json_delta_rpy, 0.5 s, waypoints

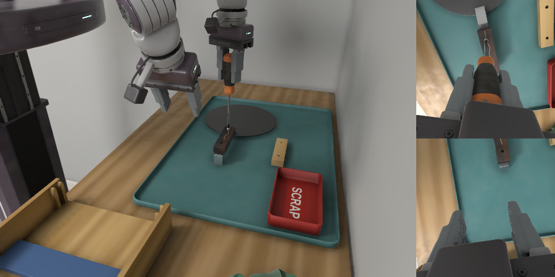R 489 -129 206, -1 48 -88, 100 1 -1, 55. L 535 75 208, 0 0 -100, 91 -41 0, 30. Base. Camera 714 -661 456, -26 83 -49, 95 30 0

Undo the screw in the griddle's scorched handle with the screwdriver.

{"right": {"position": {"x": 0.7, "y": 0.2, "z": -0.3}}, "left": {"position": {"x": 2.1, "y": 0.0, "z": 1.4}, "rotation": {"roll": 0.0, "pitch": -0.1, "yaw": 36.1}, "grip": 0.22}, "base": {"forward": -0.2, "left": -0.1, "turn_left": 0.0}}
